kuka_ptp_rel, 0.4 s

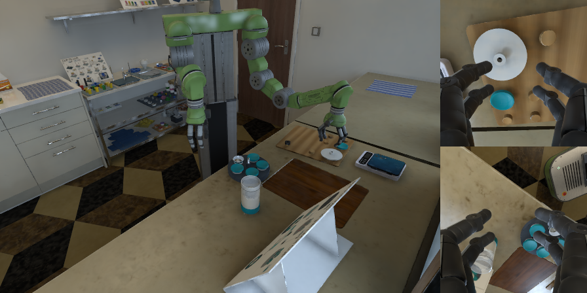R joints 2 14 92 12 106 164 -53, 561 -215 235, -1 0 -100, -92 40 1, 57, tips 18 -37 146, 18 36 147, -18 36 147, -18 -36 147. L joints 28 18 35 63 109 160 109, 522 432 85, 0 0 -100, -88 -47 0, 57, tips 19 37 147, 18 -36 147, -18 -36 147, -18 37 147. Torso joints 754. Base. Camera 1434 -332 759, -82 19 -54, 25 97 -5

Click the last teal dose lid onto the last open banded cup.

R: GRIP(56.8)
L: PTP_REL {A1 8.26, A2 9.33, A3 -10.79, A4 -1.25, A5 6.69, A6 -7.77, A7 4.51}
L: GRIP(57.2)
